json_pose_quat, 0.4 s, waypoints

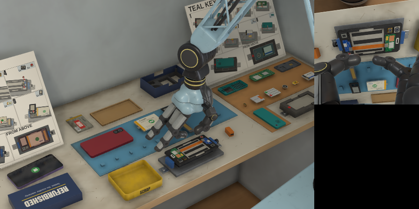R 554 18 918, 0 2 -100, 27 96 2, 24, tips 0 -25 158, 30 122 159, 0 23 160, -30 122 160. Camera -302 940 1872, 61 -56 -56, -67 -74 1
{"arm": {"position": [0.554, 0.018, 0.918], "rotation": [0.000, -0.137, -0.991, -0.008], "gripper": 0.024, "thumb": [0.000, -0.025, 0.158], "index": [0.030, 0.122, 0.159], "middle": [0.000, 0.023, 0.160], "ring": [-0.030, 0.122, 0.160]}}

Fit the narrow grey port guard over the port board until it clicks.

{"arm": {"position": [0.588, -0.009, 0.917], "rotation": [-0.002, -0.389, -0.921, -0.011], "gripper": 0.057, "thumb": [0.000, -0.042, 0.165], "index": [0.030, 0.126, 0.156], "middle": [0.000, 0.039, 0.168], "ring": [-0.030, 0.126, 0.156]}}
